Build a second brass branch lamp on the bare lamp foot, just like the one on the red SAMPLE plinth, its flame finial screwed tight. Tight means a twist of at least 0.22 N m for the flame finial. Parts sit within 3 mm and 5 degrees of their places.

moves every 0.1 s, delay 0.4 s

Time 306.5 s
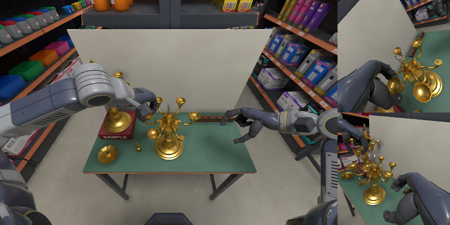C547 R549593316447585495462482591056t515512624i524582625m507583626r490541566l479539560e598612245 L480588331499600508445506417031t516477624i524430626m506431626r490460565l478461558e390558296 E500547

L512508494
hold
L498500498500500499500
hold
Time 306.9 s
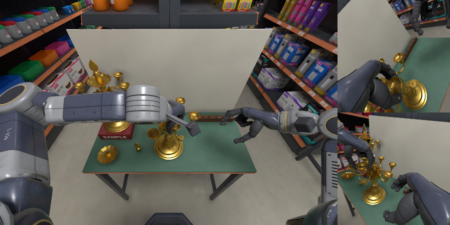C547 R549593316447585495462482591056t515512624i524582625m507583626r490541566l479539560e598612245 L502595322499600507448505415031t516477624i524430626m506431626r490460565l478461558e411555311 E500547

hold
L502500498501500502500
L503500496503500503500
L503500496503500503500
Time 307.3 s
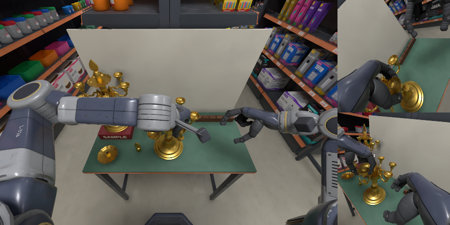C547 R549593316447585495462482591056t515512624i524582625m507583626r490541566l479539560e598612245 L505597321499600507449505414031t516477624i524430626m506431626r490460565l478461558e416556313 E500547

L502501496502500503500
L501500497501500502500
L500500498501500502500
L500500498
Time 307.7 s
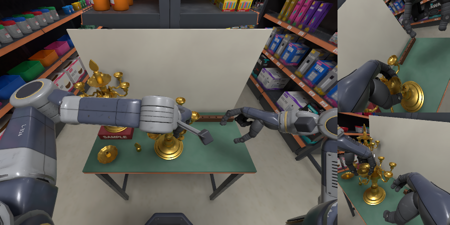C547 R549593316447585495462482591056t515512624i524582625m507583626r490541566l479539560e598612245 L506597321497600509448506415031t516477624i524430626m506431626r490460565l478461558e418555313 E500547

L501501497501500501500
L501502497502500501500
L500503498501500501500
L499504499
